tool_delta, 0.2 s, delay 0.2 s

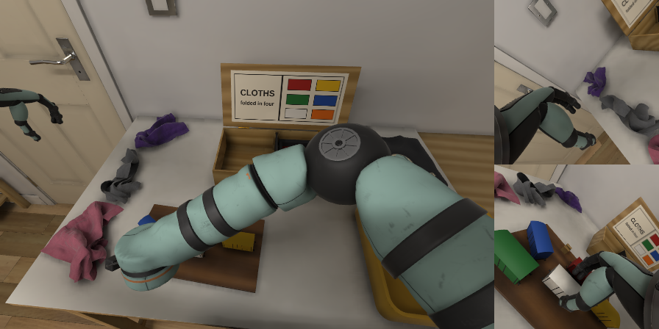R -143 501 226, 0 100 -1, 11 1 99, 43, tips 13 11 105, 17 67 105, 3 67 106. L -463 322 423, 0 100 0, -16 0 -99, 50, tips 13 -8 105, 18 -70 106, 4 -70 105. Base. Head 5 38. Camera 564, -1 73 68, 100 1 0

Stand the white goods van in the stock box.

R500500515500500500500t500500500i500500500m500500500 L500500500t500499500i500500500m500500500 B500500500
